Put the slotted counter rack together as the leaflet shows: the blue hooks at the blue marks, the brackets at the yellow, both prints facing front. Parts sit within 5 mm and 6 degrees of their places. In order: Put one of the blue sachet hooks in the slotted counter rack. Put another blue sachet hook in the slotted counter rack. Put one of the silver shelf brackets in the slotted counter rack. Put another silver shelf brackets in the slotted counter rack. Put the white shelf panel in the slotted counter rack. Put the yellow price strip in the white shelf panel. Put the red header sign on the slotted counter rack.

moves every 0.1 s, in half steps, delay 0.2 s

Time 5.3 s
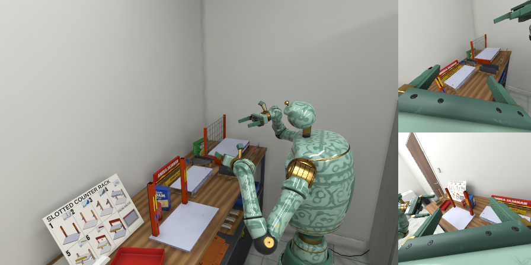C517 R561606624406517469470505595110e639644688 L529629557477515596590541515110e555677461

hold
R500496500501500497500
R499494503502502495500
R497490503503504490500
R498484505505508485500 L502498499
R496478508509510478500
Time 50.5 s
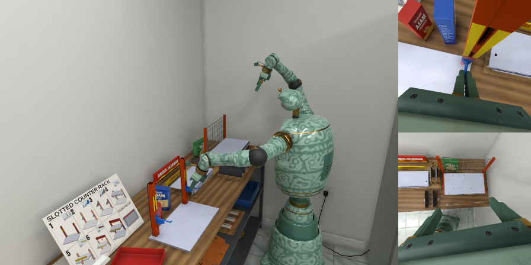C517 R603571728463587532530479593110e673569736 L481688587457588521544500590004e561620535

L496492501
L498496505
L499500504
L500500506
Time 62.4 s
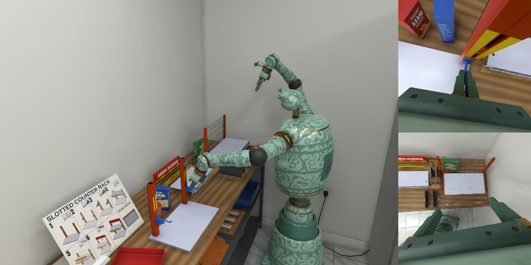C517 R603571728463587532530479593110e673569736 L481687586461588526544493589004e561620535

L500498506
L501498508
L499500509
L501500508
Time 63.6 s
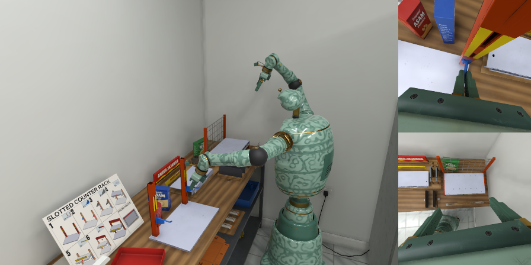C517 R602571728463587532530479593110e673569736 L481687587459588524542495590004e562620535

L496498501
L494498500498502501500
L494498500496500501500
L496498499
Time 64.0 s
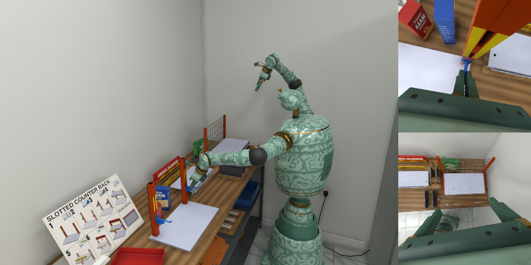C517 R603571728463587532530479593110e673569736 L481687587458588522544499590004e561620535

hold
L496498501503500501500
L496500501
hold
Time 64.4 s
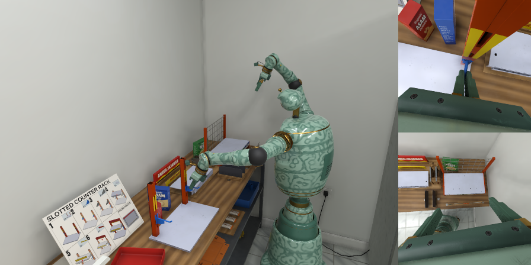C517 R603571728463587532530479593110e673569736 L481687587458588521545500589004e561620535

hold
hold
L496502501
L496506499
L496510499
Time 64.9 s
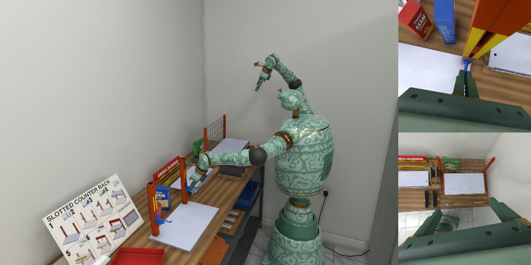C517 R603571728463587532530479593110e673569736 L481687587458588521545500590004e561620535

L496510501
L499508503
L499510503
L498510501
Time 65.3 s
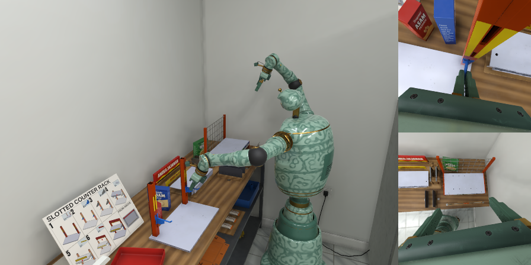C517 R603571728463587532530479593110e673569736 L481688586457588521544500590004e561620535

L498508501
hold
hold
L500500500
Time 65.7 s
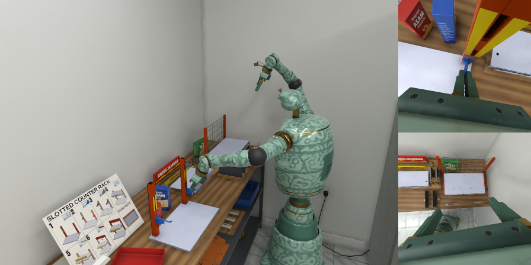C517 R603571728463587532530479593110e673569736 L481690586457588521544500590004e561620535

hold
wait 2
L500500500500500500532
hold
hold
